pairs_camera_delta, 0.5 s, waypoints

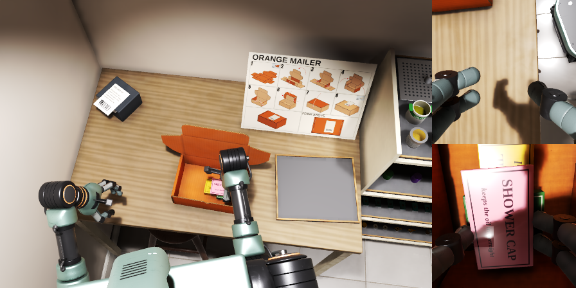R 40 145 1407, -3 42 91, 17 -89 42, 51, tips 0 -36 145, 12 32 146, -12 33 146. L -311 175 1266, 36 20 91, -21 97 -13, 43, tips 0 31 145, 12 -29 147, -12 -30 146. Base. Camera 1398, 0 -42 -91

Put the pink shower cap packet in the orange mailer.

R: position x=+0 y=-2 z=+2 rotation rx=-0.1 ry=+0.2 rz=-0.2 grip=+5 thumb thumb_x=+0 thumb_y=-4 thumb_z=+0 index index_x=+0 index_y=+4 index_z=+0 middle middle_x=+0 middle_y=+3 middle_z=+0 | L: position x=+0 y=+0 z=+0 grip=+1 thumb thumb_x=+0 thumb_y=+0 thumb_z=+0 index index_x=+0 index_y=+0 index_z=+0 middle middle_x=+0 middle_y=+0 middle_z=+0 | base forward=+0 left=+0 turn_left=+0.0
